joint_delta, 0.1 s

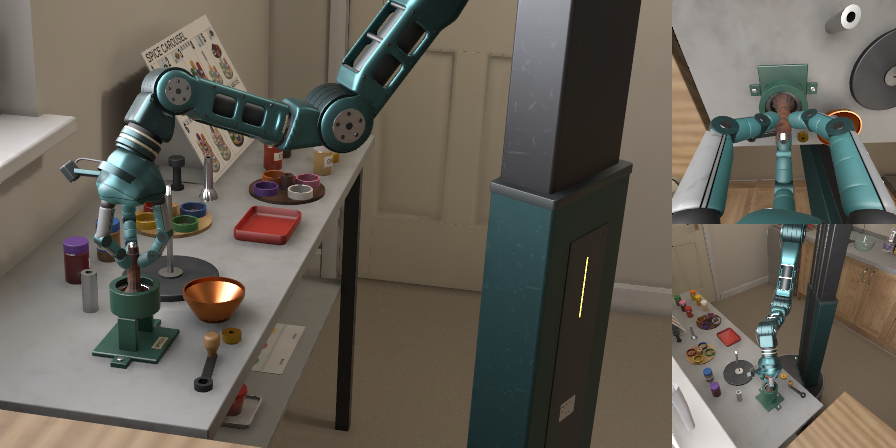R joints -65 31 80 15 -74 158, 281 489 141, 0 0 -100, -4 -100 0, 11, tips 0 -15 150, 12 7 150, -11 7 150. Torso joints 751. Base. Camera -842 1385 774, 60 -71 -38, -76 -65 4

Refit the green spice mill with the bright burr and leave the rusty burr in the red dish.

R500511533497459511489t500515492i480488486m520488486 B500500500
